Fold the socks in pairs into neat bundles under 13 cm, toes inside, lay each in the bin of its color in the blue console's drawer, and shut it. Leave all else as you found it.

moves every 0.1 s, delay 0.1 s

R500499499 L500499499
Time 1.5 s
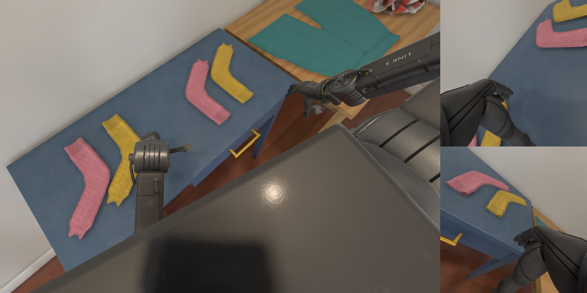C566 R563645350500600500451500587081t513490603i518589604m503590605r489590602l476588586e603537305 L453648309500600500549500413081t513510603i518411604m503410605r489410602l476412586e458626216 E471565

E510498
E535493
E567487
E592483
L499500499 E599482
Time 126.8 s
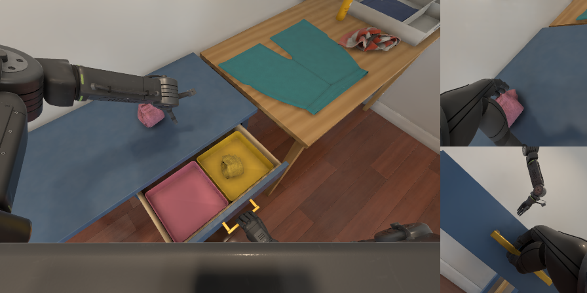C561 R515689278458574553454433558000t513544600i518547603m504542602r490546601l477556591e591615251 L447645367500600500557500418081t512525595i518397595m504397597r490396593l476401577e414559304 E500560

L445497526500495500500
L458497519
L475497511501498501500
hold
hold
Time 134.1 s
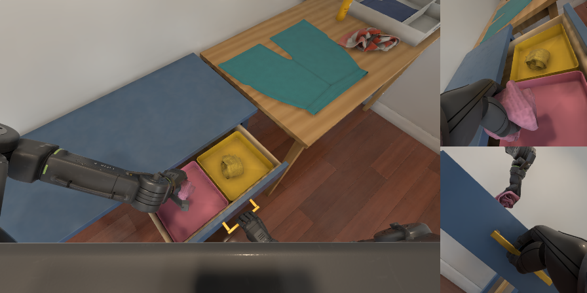C561 R515689278458574553454433558000t513544600i518547603m504542602r490546601l477556591e591615251 L466665299497599488474487404017t505475604i518446606m503445606r490446602l476445591e397579287 E500560

L500547499e510532489
L500551498e513534489
L500550498e515530492
L500542498
L500531498
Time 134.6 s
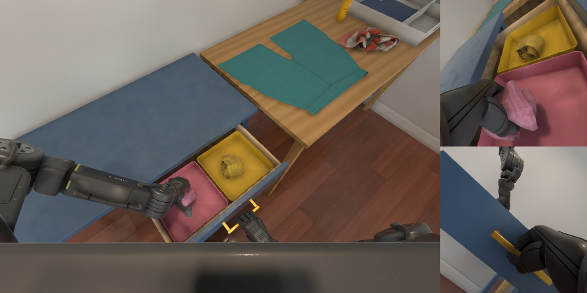C561 R515689278458574553454433558000t513544600i518547603m504542602r490546601l477556591e591615251 L466684299497599488473488404017t505475604i518446606m503445606r490446602l476445591e402591283 E500560

L500521498
L500515498
L500509499
hold
hold
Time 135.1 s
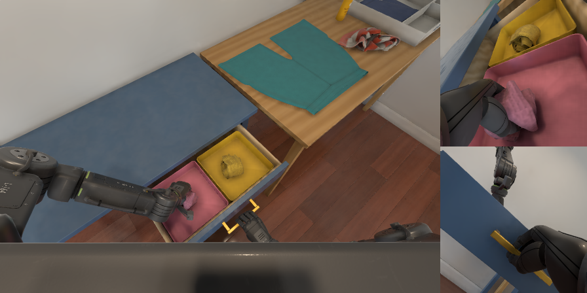C561 R515689278458574553454433558000t513544600i518547603m504542602r490546601l477556591e591615251 L466690299497599489473488404017t505475604i518446606m503445606r490446602l476445591e404594282 E500560

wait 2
Lt499499500i500499500m500500499r500499500l501498500
Lt497511500i499496500m501496500r500495500l500493500
Lt495517500i499492501m501494501r501492502
Lt495519500i499492501m501492502r501492502l501493500
Lt496517499i501492501m500492502r500492501l501493500
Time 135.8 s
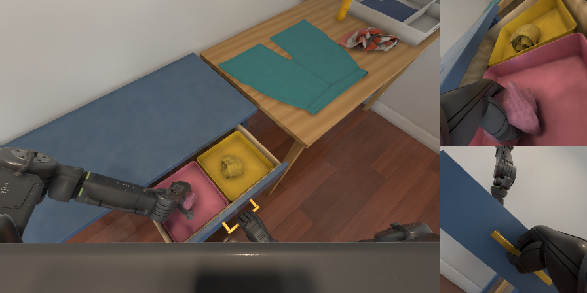C561 R515689278458574553454433558000t513544600i518547603m504542602r490546601l477556591e591615251 L466690299497599489473488404040t501491604i517439607m504439607r490439604l477438592e404595282 E500560

Lt497515497i501492500m500492501r500492501l501493499
Lt497514496i501492500m500492501r499492501l501493499
Lt498512496i500492500m500492501r499492500l501493499
Lt498509497i500492499m500492500r499492500l500493499
Lt499507498i500492499m500492500r500492500l500493498
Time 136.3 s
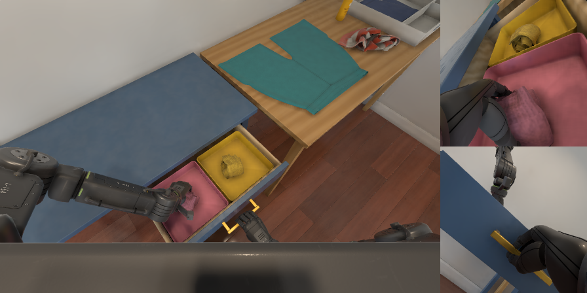C561 R515689278458574553454433558000t513544600i518547603m504542602r490546601l477556591e591615251 L466690299497599489473488404073t497511600i518426607m504426609r489427604l478427590e404595282 E500560

Li501492499m500492500r500492499l499493498
Lt500503499i501492499m500492500r500492499l499494498
Lt500502499i501492498m500492499r499492499l498494498
Li500492498m500492499r499492498l498494498
Li500492497m500492498r499492498l499495498
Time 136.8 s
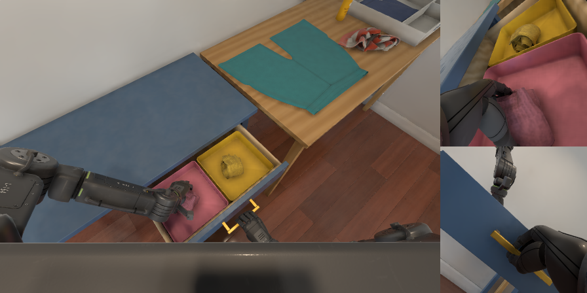C561 R515689278458574553454433558000t513544600i518547603m504542602r490546601l477556591e591615251 L466690299497599489473488404081t496516598i519413604m504414608r489414603l476417587e404595282 E500560

Li500492497m500492498r500492498l499496498
Li501492497m500492498r500492497l499496498
L500497498t512498503i499498499m500497496r501497498l501495497
L500486499t516503501i499496497m500494494r501494495l502492495
L500472499t512507497i499492494m500492491r501491493l501490493e491485505
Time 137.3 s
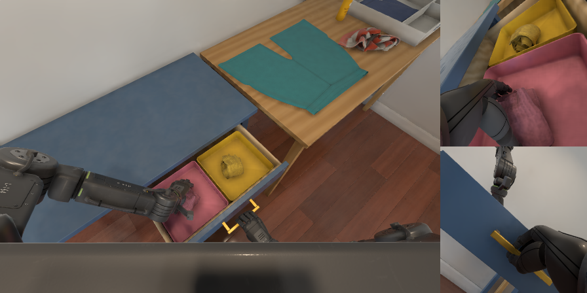C561 R515689278458574553454433558000t513544600i518547603m504542602r490546601l477556591e591615251 L466689299497599489473488404081t506517600i518405601m504405603r489404599l476409583e403594282 E500560

L501456499t504508495m500492493l500491493e486476507
L500445499t502505496e482470507
L500438498t502502498e481467505
L499435499t506501499e480465504
L496434500t500500499e479463501
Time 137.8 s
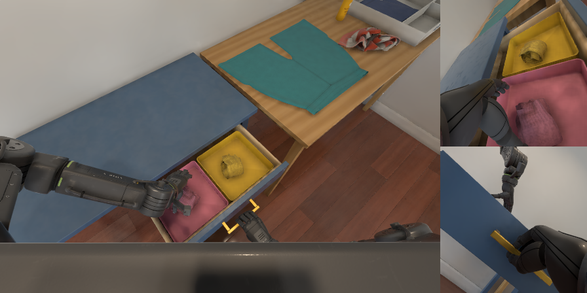C561 R515689278458574553454433558000t513544600i518547603m504542602r490546601l477556591e591615251 L466672299497599489474488404081t512525595i518397595m504397596r489396593l476400576e398586284 E500560

L491435503t499500499e476461497
L479442508e471458488
L467451514e466457478
L455465519e464460468
L448477522e466465463
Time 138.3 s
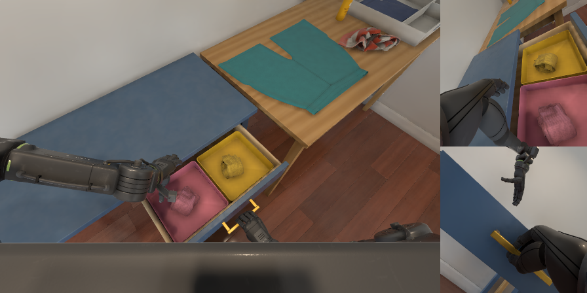C561 R515689278458574553454433558000t513544600i518547603m504542602r490546601l477556591e591615251 L457648303497599489473488404081t512525594i518396595m504397596r489396593l476400576e385568279 E500560

L449486522
L455491519
L469495513
hold
hold
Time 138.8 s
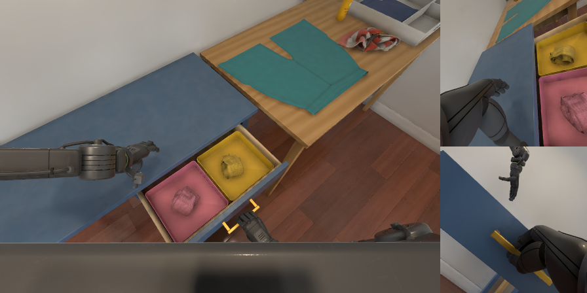C561 R515689278458574553454433558000t513544600i518547603m504542602r490546601l477556591e591614251 L442645310497599488473488404081t512525594i518396595m504397596r489396593l476400576e377560268 E500560

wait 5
L502499498
hold
hold
hold
R493494507t505525482i498485493m500497498r500497499l500498500
